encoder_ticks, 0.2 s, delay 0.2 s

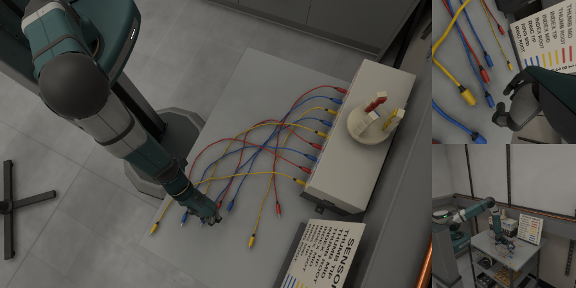R joints 35 60 116 -41 -40, 470 -304 34, -3 -45 -89, 100 -8 0, 10, tips 17 29 107, 18 65 108, 6 43 74. Torso joints 809. Base. Camera 642 -305 945, -22 25 -94, 94 33 -13
2451,2735,3372,1577,1592,10,17,29,107,18,65,108,6,43,74,809,0,0,2048

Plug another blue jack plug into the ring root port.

2450,2756,3356,1572,1594,10,17,29,106,17,64,108,6,43,74,809,0,0,2048
